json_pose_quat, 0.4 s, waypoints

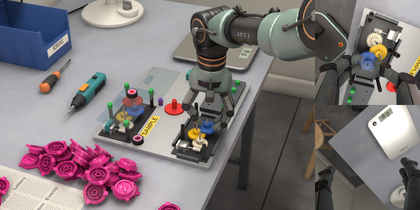R 621 -18 216, 0 0 -100, 0 100 0, 126, tips 0 -75 146, 12 74 147, -12 74 147. L 264 371 51, 1 3 -100, 67 74 3, 24, tips 0 21 145, 12 -20 146, -12 -20 146. Base. Camera -415 923 735, 69 -43 -59, -55 -83 -4
{"right": {"position": [0.621, -0.018, 0.216], "rotation": [0.001, 0.000, -1.000, 0.001], "gripper": 0.126, "thumb": [0.000, -0.075, 0.146], "index": [0.012, 0.074, 0.147], "middle": [-0.012, 0.074, 0.147]}, "left": {"position": [0.264, 0.371, 0.051], "rotation": [0.001, -0.360, -0.933, -0.014], "gripper": 0.024, "thumb": [0.000, 0.021, 0.145], "index": [0.012, -0.020, 0.146], "middle": [-0.012, -0.020, 0.146]}, "base": [0.000, 0.000, 0.000]}

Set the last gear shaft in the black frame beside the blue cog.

{"right": {"position": [0.622, -0.018, 0.216]}, "left": {"position": [0.270, 0.365, 0.072], "rotation": [-0.003, -0.360, -0.933, -0.012], "gripper": 0.026, "thumb": [0.000, 0.022, 0.146], "middle": [-0.012, -0.021, 0.147]}}
